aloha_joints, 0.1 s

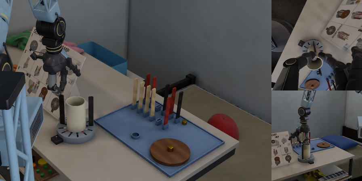R joints -2 41 -9 121 16 12 -5, 636 -60 199, 11 -5 -99, 96 -25 12, 8, tips 0 -17 175, 30 113 166, 0 15 178, -30 113 166. Torso joints 729. Base. Camera -799 -397 1053, 86 2 -51, 5 -100 5
[-0.043, 0.721, -0.152, 2.105, 0.277, 0.213, -0.079, 0.06, 0.000, -0.017, 0.175, 0.030, 0.113, 0.166, 0.000, 0.015, 0.178, -0.030, 0.113, 0.166, 0.729, 0.000, 0.000, 0.000]

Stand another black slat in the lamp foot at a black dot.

[-0.064, 0.659, -0.187, 2.110, 0.270, 0.276, -0.078, 0.06, 0.000, -0.018, 0.176, 0.030, 0.124, 0.158, 0.000, 0.015, 0.178, -0.030, 0.123, 0.158, 0.730, 0.000, 0.000, 0.000]
